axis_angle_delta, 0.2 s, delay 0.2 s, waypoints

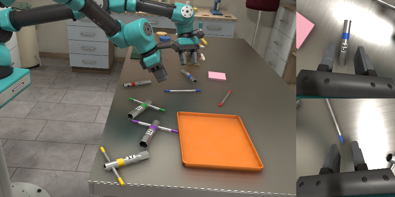R 776 95 74, 49 8 -87, 11 -99 -3, 27. L 875 297 69, 23 -46 -86, -90 -45 0, 40. Camera 847 -890 497, -10 88 -47, 99 15 6

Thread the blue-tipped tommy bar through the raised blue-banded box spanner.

right position: 0.3 1.3 0.1; rotation: -0.17 -0.23 0.96 9.4
